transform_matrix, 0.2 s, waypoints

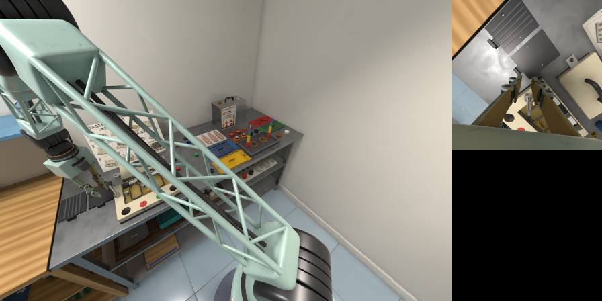R 788 423 101, 0 -2 -100, 66 -75 1, 30. Base. Camera 49 161 743, 63 -44 -64, -57 -82 0
matrix: 0.752 0.659 -0.004 0.788 0.659 -0.752 -0.019 0.423 -0.016 0.012 -1.000 0.101; gripper: 0.030
base: 0.000 0.000 0.000

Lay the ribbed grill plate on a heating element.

matrix: 0.497 0.868 -0.002 0.782 0.868 -0.497 -0.007 0.486 -0.007 0.001 -1.000 0.100
